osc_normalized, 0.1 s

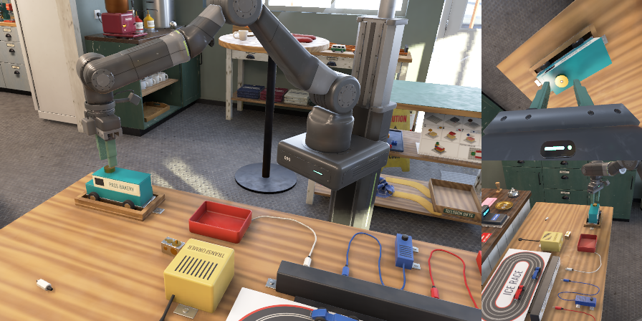R 715 -206 130, 0 0 -100, -2 100 0, 44. Base. Camera 1031 675 547, -59 -68 -43, -76 65 2

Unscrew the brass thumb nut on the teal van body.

[0.000, 0.003, -0.042, 0.000, 0.000, 0.000, 0.20, 0.000, 0.000, 0.000]
